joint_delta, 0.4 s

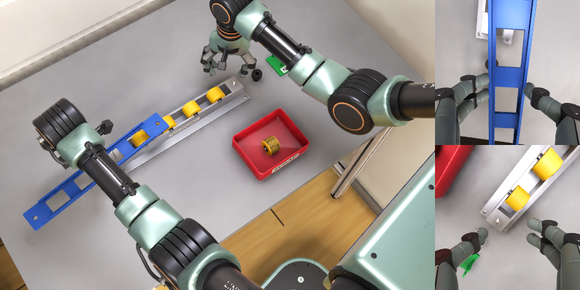R joints 36 -6 64 -5 -100 -30, 598 -184 107, 0 0 -100, 84 54 0, 52, tips 0 -35 146, 12 34 147, -12 34 147. L joints 40 -2 59 2 -98 -2, 619 212 114, 0 -6 -100, -100 5 0, 41, tips 0 29 144, 12 -29 146, -12 -29 146. Torso joints 861. Base. Camera 160 344 1127, 28 -33 -90, -72 -70 3

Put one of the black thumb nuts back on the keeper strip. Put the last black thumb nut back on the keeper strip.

R499497503497499501499t500501499i500501500m500500500 L498502504503498499485t500461482i500535485m500535486 B502488429
